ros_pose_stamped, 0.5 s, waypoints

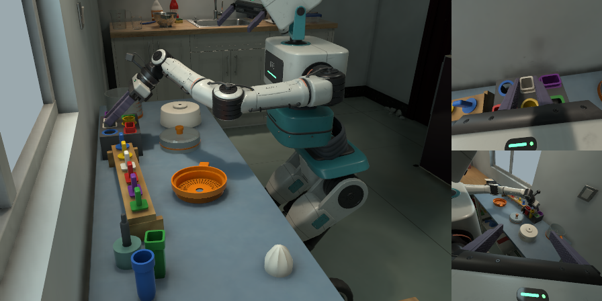R 218 -307 338, 64 64 -42, 74 -67 11, 128. L 705 42 101, 73 6 -68, 8 -100 0, 36. Base. Camera 554 1277 546, -17 -89 -43, -98 19 0
right_pose: {position: {x: 0.2175, y: -0.3066, z: 0.3378}, orientation: {x: -0.759, y: -0.369, z: -0.508, w: 0.175}}
right_gripper: {position: 0.1280}
left_pose: {position: {x: 0.7053, y: 0.0424, z: 0.1011}, orientation: {x: -0.917, y: -0.037, z: -0.398, w: 0.016}}
left_gripper: {position: 0.0359}
base: {forward: 0.0000, left: 0.0000, turn_left: 0.000}

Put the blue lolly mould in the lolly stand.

left_pose: {position: {x: 0.7053, y: 0.0425, z: 0.1014}, orientation: {x: -0.917, y: -0.037, z: -0.397, w: 0.016}}
left_gripper: {position: 0.0509}
